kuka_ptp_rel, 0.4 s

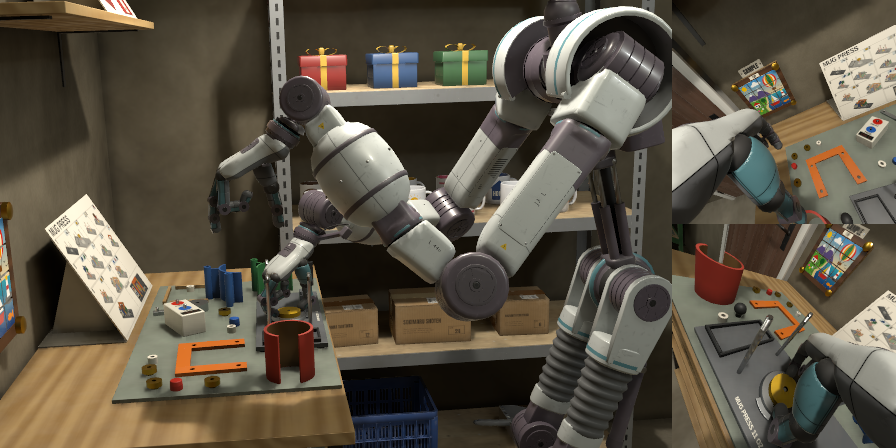R joints 33 30 -34 106 32 -68 9, 642 -102 33, 0 0 -100, 86 50 0, 31, tips 24 23 136, 24 92 137, 8 56 79. L joints 48 15 -15 112 13 -107 30, 715 166 309, 1 -8 -100, -99 -16 0, 69, tips 22 5 154, 22 -113 155, 9 -55 93. Torso joints 546. Base. Camera 656 1652 623, -7 -97 -22, -100 8 -3

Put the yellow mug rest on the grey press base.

R: PTP_REL {A1 2.73, A2 1.30, A3 1.60, A4 5.50, A5 2.56, A6 -6.73, A7 2.02}
R: GRIP(28.5)
R: SET_thumb({thumb_x -0.5, thumb_y -0.5, thumb_z -1.1})
R: SET_index({index_x 0.0, index_y 1.3, index_z 0.2})
R: SET_middle({middle_x 0.0, middle_y -1.0, middle_z 4.3})
L: PTP_REL {A1 -0.05, A2 -2.22, A3 -4.31, A4 -3.51, A5 3.41, A6 7.47, A7 5.78}
L: GRIP(46.0)
L: SET_thumb({thumb_x 0.2, thumb_y -12.7, thumb_z 0.3})
L: SET_index({index_x 0.1, index_y 14.2, index_z 0.0})
